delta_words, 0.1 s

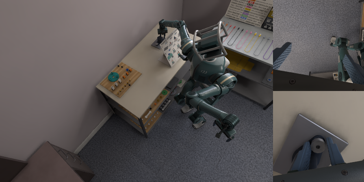R 86 1505 1610, -1 100 0, 100 1 9, 34. L 373 1170 333, 0 100 0, -48 0 88, 110. Base. Camera 1548, -13 85 50, 99 15 0

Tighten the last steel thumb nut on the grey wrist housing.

R right 0 cw 10 close 8 L right 0
